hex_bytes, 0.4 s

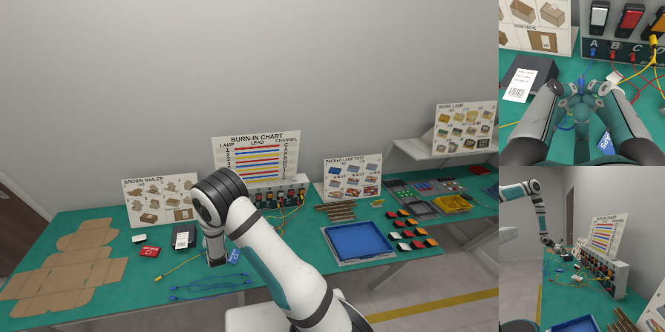R -183 864 502, -25 63 73, 71 63 -30, 14, tips 0 -17 147, 16 -5 147, 6 5 143, 12 -17 93, -8 -5 143. Base. Camera 1009, 0 64 77, 100 0 0

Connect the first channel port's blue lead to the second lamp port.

B7B7D5A9373892690CEB6800800800800800800800800800800800800800800800800800800
